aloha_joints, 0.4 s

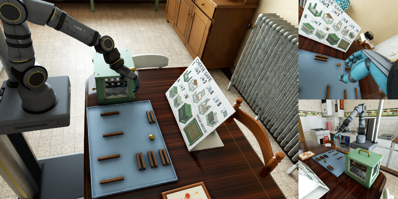R joints -35 -3 -35 128 -45 31 68, 449 -49 259, -1 0 -100, 83 -56 -1, 41, tips 12 13 105, 18 66 105, 4 66 106. Torso joints 577. Base. Camera 311 -773 889, 23 69 -69, 97 -24 8
[-0.610, -0.049, -0.606, 2.231, -0.780, 0.534, 1.187, 0.51, 0.012, 0.013, 0.105, 0.018, 0.066, 0.105, 0.004, 0.066, 0.106, 0.577, 0.000, 0.000, 0.000]

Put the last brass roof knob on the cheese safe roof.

[-0.442, 0.063, -0.694, 2.201, 0.119, 0.253, -0.095, 0.51, 0.012, 0.012, 0.105, 0.017, 0.066, 0.106, 0.004, 0.066, 0.105, 0.577, 0.000, 0.000, 0.000]
